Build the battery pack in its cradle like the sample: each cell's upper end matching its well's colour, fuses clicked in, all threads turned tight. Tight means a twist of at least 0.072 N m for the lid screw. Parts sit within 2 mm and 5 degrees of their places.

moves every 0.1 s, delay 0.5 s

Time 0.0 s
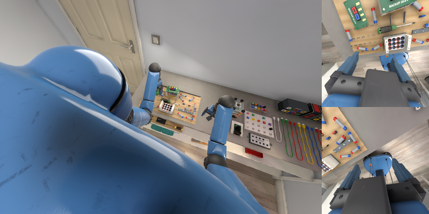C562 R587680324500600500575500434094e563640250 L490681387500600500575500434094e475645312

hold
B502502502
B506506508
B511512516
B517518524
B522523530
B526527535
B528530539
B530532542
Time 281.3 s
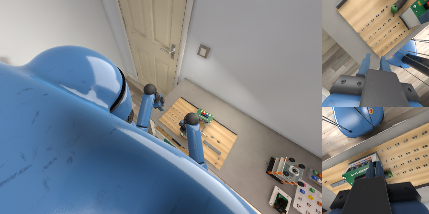C562 R542696306500600500453500588008e548649227 L503682347532595498495500400031e467652274

R501501499499559499500
R501501499499560499500
R501501498500560500500
R501501498500559500500
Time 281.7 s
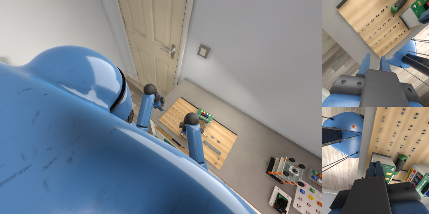C562 R542696306499600500539500592008e548649227 L503682347532595498495500400031e467652274

R500501498499559500500
R500501498499559500500
R500501498499559500500
R500501498499559500500
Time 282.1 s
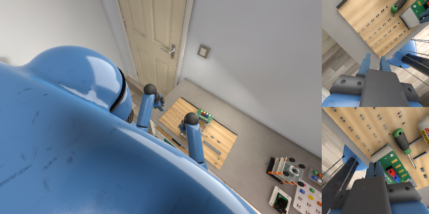C562 R543696307500600500596500527008e548649228 L503682347532595498495500400031e467652274

R500501499500559500500
R499501499500559500500
R499501499499559500500
R499501499500559500500
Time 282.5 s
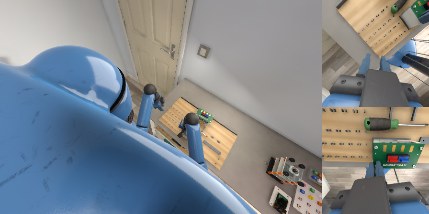C562 R543696307500600500581500442008e547649227 L503682347532595498495500400031e467652274

R499501499500559500500
R499500500500559500500
R499500500500559500500
R499500500500555500510
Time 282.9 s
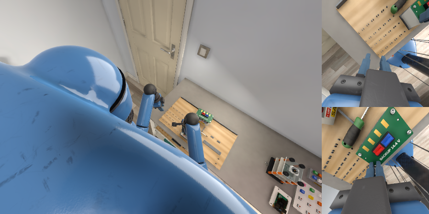C562 R543697306500600500505500400008e547649227 L503682347532595498495500400031e467652274

R500500500500534500507
hold
R500500500500502500500
hold
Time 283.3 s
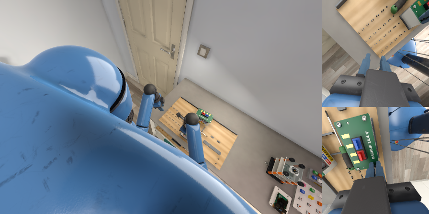C562 R543697306500600500425500434008e547649227 L503682347532595498495500400031e467652274

R500500500
hold
hold
R500500500500475500500
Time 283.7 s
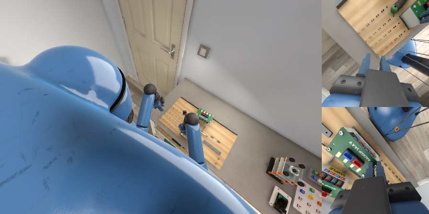C562 R543697306500600500405500469015e548649227 L503682347532595498495500400031e467652274

R500500500500450500500
R500500500500442500500
R500500500500442501500
R500500500500441501500
R500499500500441500500
R500499500501441500500
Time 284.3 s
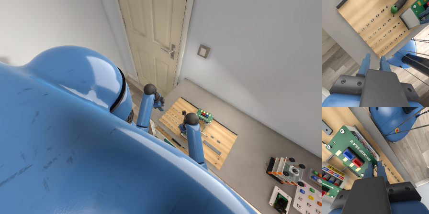C562 R543697306500600500410500456015e547649227 L503682347532595498495500400031e467652274

R500500500500441500500
R500500500500442500500
R499500500500442500500
R500500500500441500500
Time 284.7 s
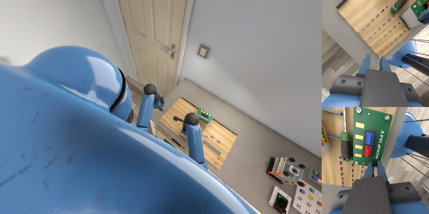C562 R543697306499600500478500402015e548649227 L503682347532595498495500400031e467652274

R500500500500441500500
R500500500500441500500
R500500500500442500500
R500499500500442500500
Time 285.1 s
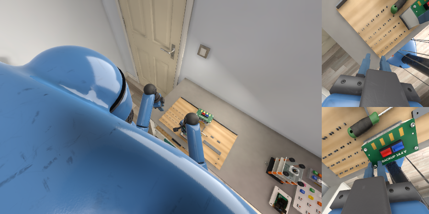C562 R543697306500600500563500422015e548649227 L503682347532595498495500400031e467652274

R500499500500441500500
R500500500500441500500
R500500500500442500500
R500500500500442500500
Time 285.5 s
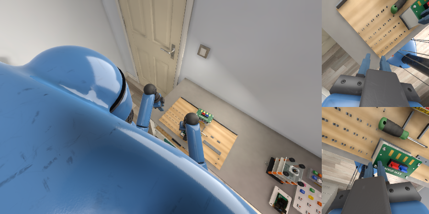C562 R543697306500600500600500500015e547649227 L503682347532595498495500400031e467652274

R500500500500441500500
R500500500500441500500
R500499500500441500500
R500499500500442501500
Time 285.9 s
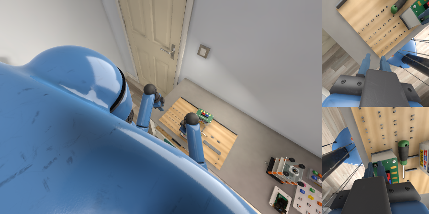C562 R543697306500600500562500578015e547649228 L503682347532595498495500400031e467652274

R500500500500442501500
R500500500501441500500
R500500500501445500485
R500500500500466500500
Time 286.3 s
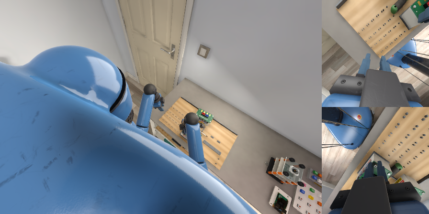C562 R543697307500600500478500598015e547649228 L503682347532595498495500400031e467652274

R500500500500488500500
hold
hold
hold
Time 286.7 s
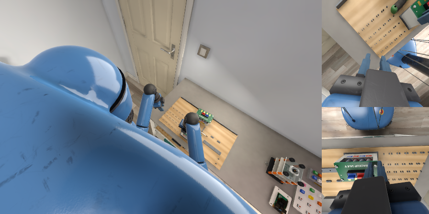C562 R543697307500600500410500544015e547649228 L503682347532595498495500400031e467652274

hold
hold
R500500500500525500500
R500500500500550500500
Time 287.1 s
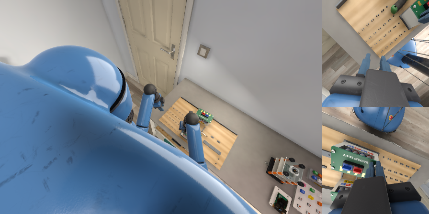C562 R543697307500600500401500515008e548649228 L503682347532595498495500400031e467652274

R500500500500558500500
R500500500500558500500
R500499500500559500500
R500499500500559500500
R499499500500558500500
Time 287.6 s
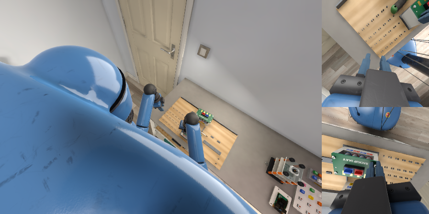C562 R543697307500600500409500540007e547649228 L503682347532595498495500400031e467652274

R499499501500559500500
R499499501500559500500
R499499501500559500500
R500499501500559500500
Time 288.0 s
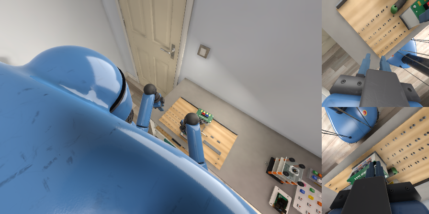C562 R543697306500600500474500597007e547649227 L503682347532595498495500400031e467652274

R500499501500559500500
R500499501500559500500
R500499501500558500500
R500499501500558500500
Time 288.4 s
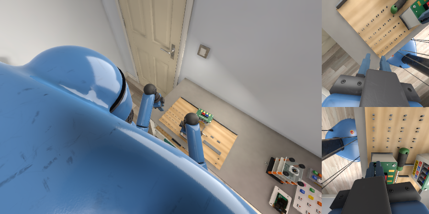C562 R543697307500600500559500581007e547649228 L503682347532595498495500400031e467652274

R500499501500559500500
R500499501500559500500
R501499501501559500500
R501499500501559500500
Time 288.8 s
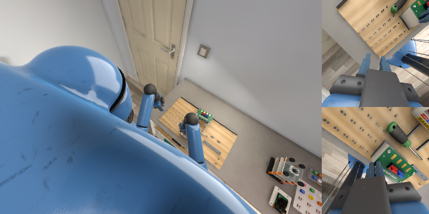C562 R543697306500600500600500504007e548649228 L503682347532595498495500400031e467652274

R501499500500559500500
R501499500500558500500
R501499500500558499500
R501499500500559499500
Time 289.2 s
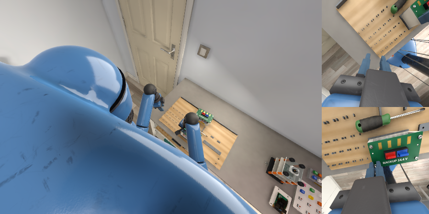C562 R542697307500600499566500425007e547649228 L503682347532595498495500400031e467652274

R501499500500559500500
R501499499500559500500
R501499499500555500510
R501499499500534500508
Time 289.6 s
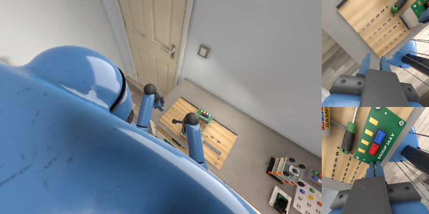C562 R542697307500600500483500402007e548649228 L503682347532595498495500400031e467652274

hold
hold
hold
R500500500
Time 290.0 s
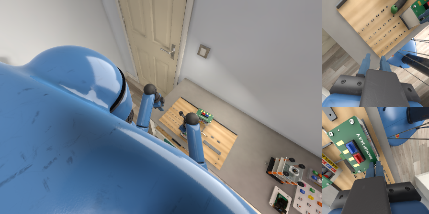C562 R543697307500600500412500452007e548649228 L503682347532595498495500400031e467652274

hold
hold
hold
R500500500500475500500
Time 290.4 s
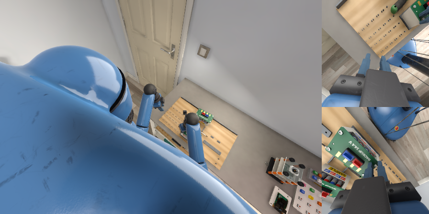C562 R543697307500600500405500470015e548649227 L503682347532595498495500400031e467652274

R500500500500451499500
R500500500500442499500
R499500499500441500500
R500499499499442500500
R500499500499442500500
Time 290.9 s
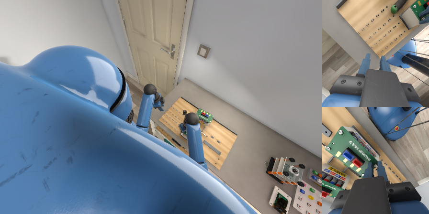C562 R543697307500600500405500470015e548649227 L503682347532595498495500400031e467652274

R500500500500441501500
R500500500500441501500
R500500500500441500500
R500500500500441500500
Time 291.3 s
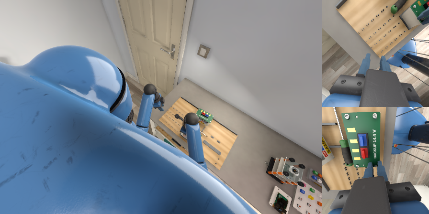C562 R543697307500600500457500410015e547649227 L503682347532595498495500400031e467652274

R500500500500441500500
R500500500500442500500
R500499500500442500500
R500499500500441500500
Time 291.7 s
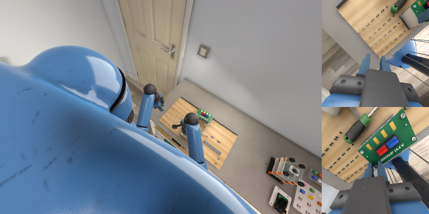C562 R543697307500600500543500410015e547649228 L503682347532595498495500400031e467652274

R500500500500441500500
R499500499500442500500
R499500499500442500500
R500500500500441500500
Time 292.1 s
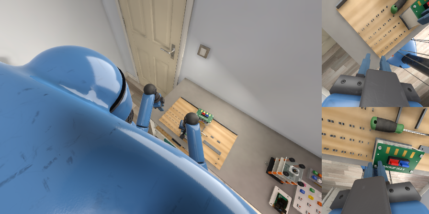C562 R543697307500600500597500477015e547649228 L503682347532595498495500400031e467652274

R500500500500441500500
R500499500500441500500
R500499500500442500500
R500500500500442500500
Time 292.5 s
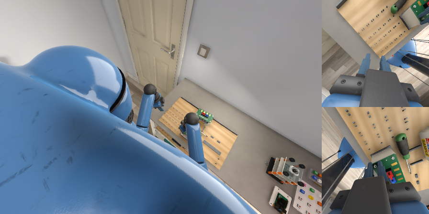C562 R542697307500600500579500562015e547649228 L503682347532595498495500400031e467652274

R500500500500441500500
R500500500500441500500
R500500500500442500500
R500500500500446500484
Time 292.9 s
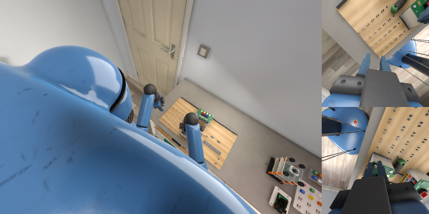C562 R542697306500600500501500600015e547649228 L503682347532595498495500400031e467652274

R500499500500466500500
R500499500500488500500
hold
hold
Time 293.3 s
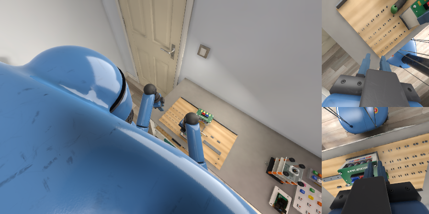C562 R542697307500600500422500563015e547649228 L503682347532595498495500400031e467652274

hold
R500500500500525500500
R500500500501550500500
R500500500501557500500
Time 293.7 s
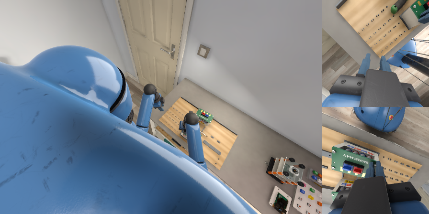C562 R542697307500600500401500516008e547649228 L503682347532595498495500400031e467652274

R499500500500558500500
R499500500500559501500
R499500500500558501500
R499500500500559500500
R499500500500559500500
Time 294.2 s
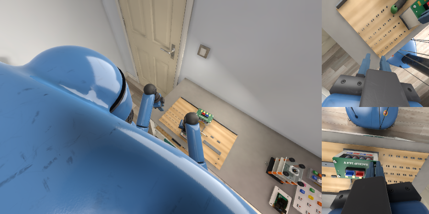C562 R543697307500600500414500551007e547649228 L503682347532595498495500400031e467652274

R499501500500558500500
R499501501500558500500
R499501501500559500500
R499501501500559501500
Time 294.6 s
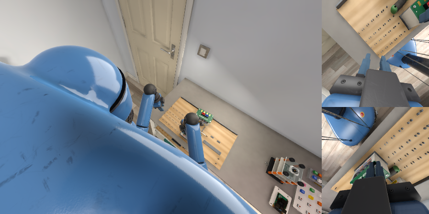C562 R542697307500600500485500599007e547649228 L503682347532595498495500400031e466652274

R500501501501559501500
R500501501500558500500
R500501501500558500500
R500501501500559500500
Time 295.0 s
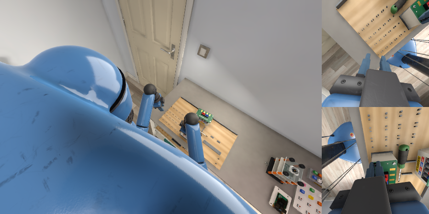C562 R542697307500600500568500573007e547649228 L503682347532595498495500400031e467652274

R500501501500559500500
R500501501500559500500
R500501501500559500500
R500501501500558500500
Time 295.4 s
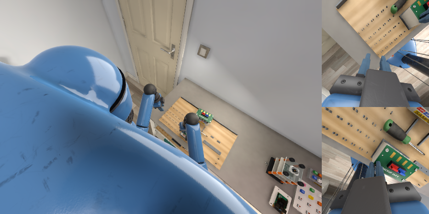C562 R543697307500600500600500493007e548649228 L503682347532595498495500400031e467652274

R500501500500559499500
R501501500500559499500
R501501500500558500500
R501501500500559500500
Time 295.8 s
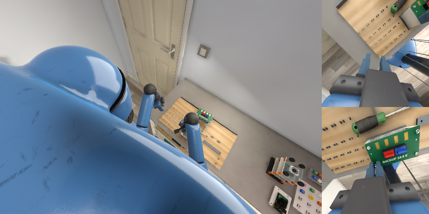C562 R542697307500600500557500418007e547649228 L503682347532595498495500400031e467652274

R500501500500559500500
R500501500500555500510
R500501500500533500508
R500501500500512500500
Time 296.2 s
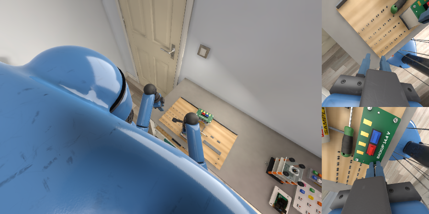C562 R542697307500600500472500404007e547649228 L503682347532595498495500400031e467652274

hold
hold
hold
hold
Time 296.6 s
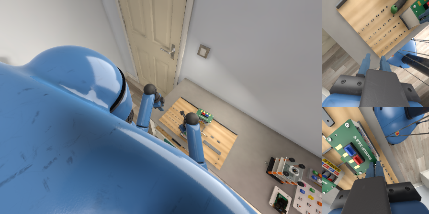C562 R542697307500600500408500460007e547649228 L503682347532595498495500400031e467652274

hold
hold
R500500500500475499500
R500500500500450499500
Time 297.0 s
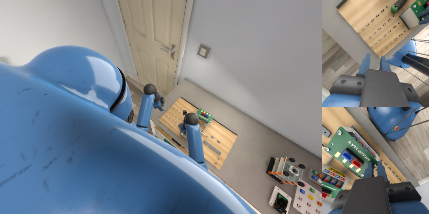C562 R542697307500600500404500470015e548649228 L503682347532595498495500400031e467652274

R500500500500442500500
R500499500500441500500
R500499499500441500500
R500500499500441500500
R500500500500442500500
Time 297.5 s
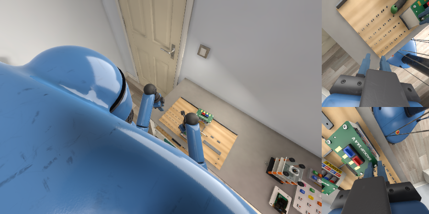C562 R542697307500600500416500446015e547649228 L503682347532595498495500400031e467652274

R500500500499442500500
R500500500499441500500
R500500500500441500500
R500500500500441500500
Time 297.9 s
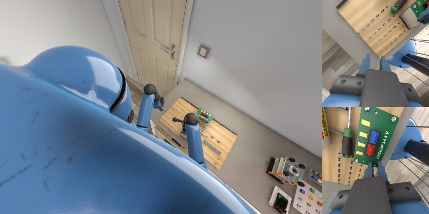C562 R542697306500600500489500401015e547649227 L503682347532595498495500400031e467652274

R500500500500441500500
R500499500500442500500
R500499500500442500500
R500500500500441500500
